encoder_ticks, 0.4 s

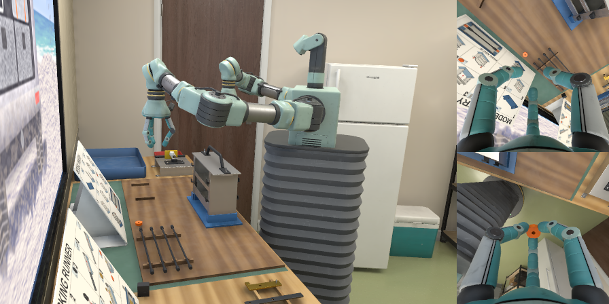R joints 98 36 -73 119 157 -135 -152, 402 -148 328, 0 -1 -100, 31 -95 1, 19, tips 0 -16 146, 16 9 146, -16 9 146. L joints 95 47 -75 82 145 -140 104, 547 337 313, 0 0 -100, -97 -26 0, 41, tips 0 29 147, 24 -14 147, -25 -14 147. Torso joints 453. Base. Camera 33 1593 611, 20 -95 -23, -98 -21 4
3165,2460,1223,3398,3834,512,321,19,0,-16,146,16,9,146,-16,9,146,3134,2582,1191,2978,3693,460,3231,41,0,29,147,24,-14,147,-25,-14,147,453,0,0,2048

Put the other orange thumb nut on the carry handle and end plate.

3165,2460,1222,3396,3834,511,321,4,1,-9,143,5,3,141,-5,4,141,3066,2576,1237,2928,3611,486,3160,41,0,29,147,25,-14,147,-25,-14,147,453,0,0,2048
